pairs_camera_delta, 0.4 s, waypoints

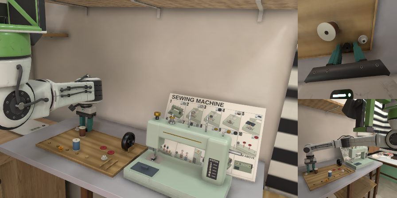R -335 155 1265, -7 96 27, -89 -18 41, 37. Base. Camera 540, 6 -96 -27

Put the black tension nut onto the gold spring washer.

position x=-1 y=+4 z=+0 rotation rx=+0.2 ry=+0.1 rz=-0.5 grip=-21 | base forward=+0 left=+0 turn_left=+0.0
